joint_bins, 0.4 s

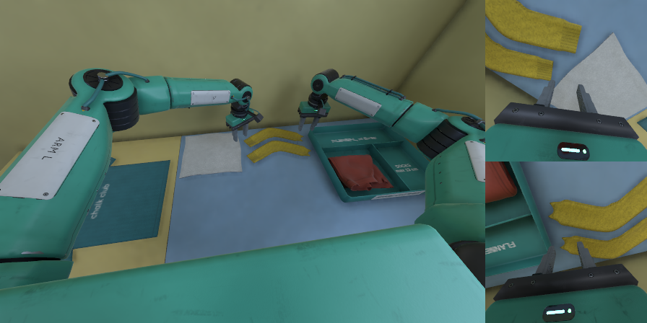R joints 78 52 -79 83 83 -90 37, 659 -379 97, -1 1 -100, 11 99 1, 44. L joints 96 -1 -114 63 -73 72 -89, 666 -76 80, 0 0 -100, -52 85 0, 45. Torso joints 563. Base. Head -8 52. Camera 130 -13 587, 61 -8 -79, -14 -99 0

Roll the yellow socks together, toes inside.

120 116 125 110 122 140 172 96 112 104 129 83 128 132 98 92 128 128 128 128 128 128
